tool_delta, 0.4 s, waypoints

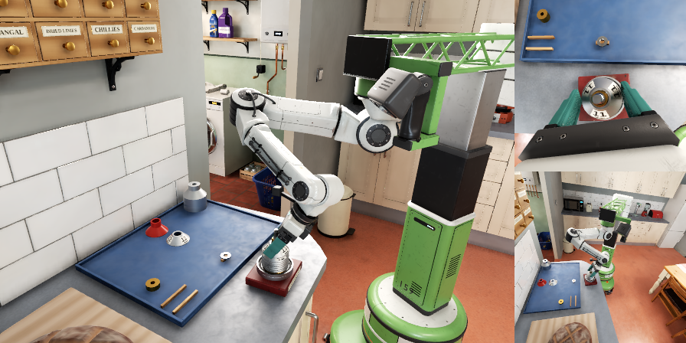R 53 578 832, -52 84 17, 32 0 95, 72. Base. Camera 689, 0 40 92, 100 -1 0

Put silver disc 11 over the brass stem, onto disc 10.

R496500507500500500511 B500500500
